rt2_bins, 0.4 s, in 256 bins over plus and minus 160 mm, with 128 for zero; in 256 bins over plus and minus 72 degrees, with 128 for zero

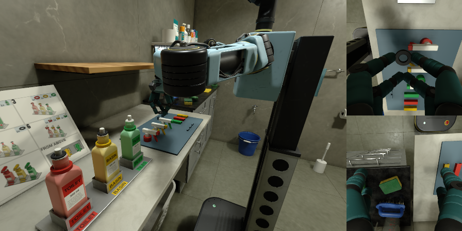R 348 -347 255, 0 0 -100, 0 100 0, 112, tips 19 -66 131, 19 66 131, -19 66 131, -19 -66 131. L 379 236 169, 0 -1 -100, 100 4 0, 21, tips 19 17 130, 19 -20 131, -19 -7 130, -19 4 129. Base. Camera 70 795 376, 39 -86 -34, -90 -43 4

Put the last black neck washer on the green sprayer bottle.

0 128 128 128 128 128 128 0 128 128 128 128 128 128 128 128 128 128 128 128 143 193 155 128 128 128 241 128 128 128 128 128 128 128 128 128 128 128 128 128 128 128
